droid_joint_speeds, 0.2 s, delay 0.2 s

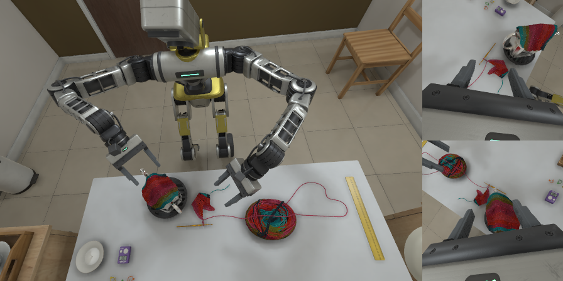R joints 110 54 -93 105 -83 60 11, 521 -146 1021, 49 44 -75, 67 -74 0, 77. L joints 97 40 -90 76 -60 56 -36, 590 103 967, 28 -66 -69, -92 -40 1, 66. Torso joints 301. Camera 772 107 1623, -51 -5 -86, 4 100 -8

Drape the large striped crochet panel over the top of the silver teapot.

[0.01, 0.06, 0.04, 0.06, -0.02, -0.04, 0.01, 0.30, 0.00, 0.00, 0.00, 0.00, 0.00, 0.00, 0.00, 0.40, 0.000]
